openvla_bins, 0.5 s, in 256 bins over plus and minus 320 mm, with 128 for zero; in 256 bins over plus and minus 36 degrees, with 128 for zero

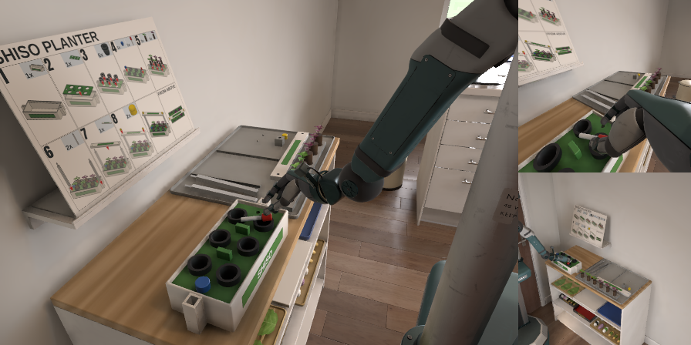R 21 71 764, -72 60 36, 1 -50 86, 17, tips 15 24 124, 15 69 125, 6 44 74. Base. Camera 1438, -4 -86 -51

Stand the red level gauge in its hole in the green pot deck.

129 129 130 128 129 128 45 128 128 128 128 128 128 128 128 128 128 128 128
